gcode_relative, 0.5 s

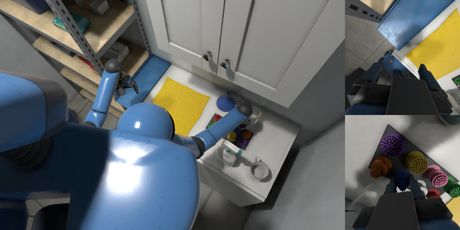R 333 -577 39, 0 0 -100, -14 99 0, 36. L 537 12 210, 0 0 -100, 0 -100 0, 94. Base. Camera -108 -325 1246, 42 8 -91, -5 -99 -11

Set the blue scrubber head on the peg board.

T1 G91 G1 X0.1 Y0.0 Z4.3 A0.0 B0.0 C0.0 S49.5
